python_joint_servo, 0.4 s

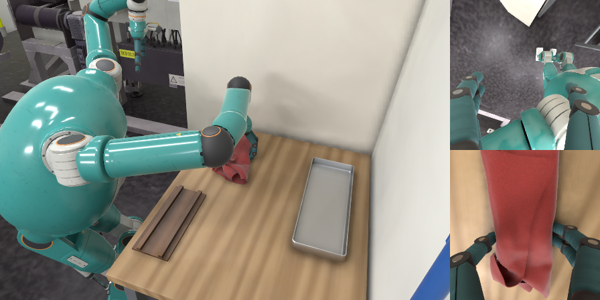R joints 120 40 -78 89 -83 89 -89, 513 -4 896, 0 0 -100, 96 -28 1, 84, tips 0 -52 145, 12 49 146, -12 50 146. L joints 104 128 -28 133 -30 113 -38, 197 328 1099, -11 -1 -99, 0 -100 1, 126, tips 0 75 145, 12 -74 147, -12 -74 147. Torso joints 383. Base. Camera 340 -891 1583, 12 79 -60, 99 -14 1
right.servo_j([2.086, 0.700, -1.353, 1.545, -1.441, 1.561, -1.553])
right.gripper.move(0.084)
right.move_thumb(0.000, -0.052, 0.145)
right.move_index(0.012, 0.049, 0.146)
right.move_middle(-0.012, 0.050, 0.146)
left.servo_j([1.810, 2.236, -0.491, 2.329, -0.524, 1.970, -0.669])
left.gripper.move(0.126)
left.move_thumb(0.000, 0.075, 0.145)
left.move_index(0.012, -0.074, 0.147)
left.move_middle(-0.012, -0.074, 0.147)
torso.move(0.383)
base.move(0.000, 0.000, 0.000)

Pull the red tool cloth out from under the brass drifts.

right.servo_j([2.084, 0.700, -1.354, 1.549, -1.440, 1.559, -1.550])
right.gripper.move(0.060)
right.move_thumb(0.000, -0.040, 0.145)
right.move_index(0.012, 0.040, 0.146)
right.move_middle(-0.012, 0.039, 0.146)
